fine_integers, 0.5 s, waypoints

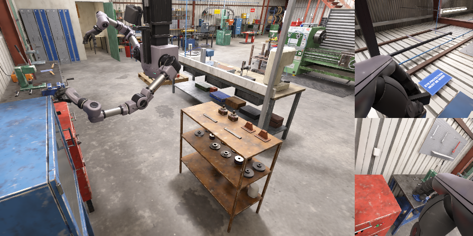R 354 -501 1574, 23 -6 -97, 49 -85 17, 96, tips 15 -12 123, 26 105 124, 5 106 125, -16 106 122, -40 102 103. L 752 76 1392, 73 -65 -21, 8 39 -92, 6, tips 15 -33 124, 21 -54 126, 5 -55 125, -11 -55 123, -28 -49 110. Base. Camera 894 1305 1842, -56 -67 -49, -77 64 1
35396,-50084,157386,28989,7983,3209,9600,1502,-1203,12307,2592,10541,12444,500,10632,12533,-1610,10617,12175,-3972,10201,10319,75205,7603,139209,-4888,19544,-13374,638,1474,-3339,12426,2101,-5409,12615,500,-5545,12548,-1144,-5496,12280,-2836,-4853,10971,0,0,0

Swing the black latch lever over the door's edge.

35354,-50071,157363,28994,7986,3202,9600,1499,-1201,12307,2591,10539,12445,500,10631,12533,-1610,10615,12175,-3972,10200,10320,75282,7704,138770,-7228,17653,-17031,0,1891,-6325,11158,2004,-3648,11833,500,-4602,12126,-1034,-4597,11942,-2820,-4851,10971,3,23,0
